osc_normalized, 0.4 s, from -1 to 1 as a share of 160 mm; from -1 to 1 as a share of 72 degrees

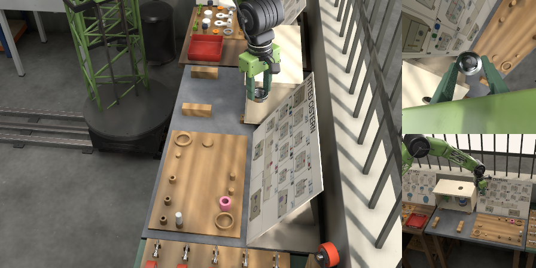R 1012 -11 1019, 9 0 -100, 4 -100 0, 51. Base. Camera 1702 -682 1819, -58 39 -71, 58 82 -2

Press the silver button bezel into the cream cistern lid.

[-0.325, 0.468, 0.210, 0.000, 0.000, 0.000, 0.25, 0.000, 0.000, 0.000]
